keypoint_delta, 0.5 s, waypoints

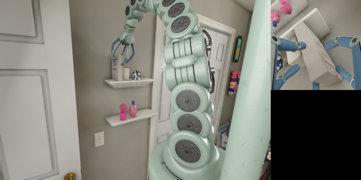R -103 -28 834, -32 80 51, -42 -60 68, 82, tips 0 -42 191, 40 -13 191, 29 41 191, -29 39 191, -40 -13 191. Camera 401, 1 20 98, 100 -3 0

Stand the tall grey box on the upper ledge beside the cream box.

R513497481512518479488482519t500481500i518494500m507511500r492511500l482494500
